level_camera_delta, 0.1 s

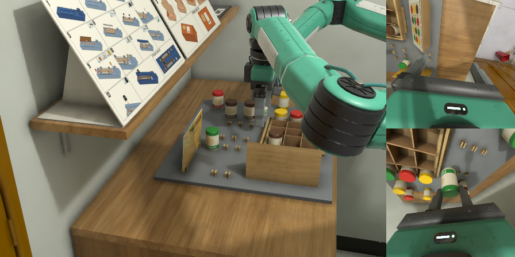R 210 564 1370, -12 85 51, -98 -2 -21, 42. L 154 443 981, 0 100 0, -27 0 -96, 110. Base. Camera 723, -1 44 90, 100 2 0

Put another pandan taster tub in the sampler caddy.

R545496488501520499497 L500500500 B500500500
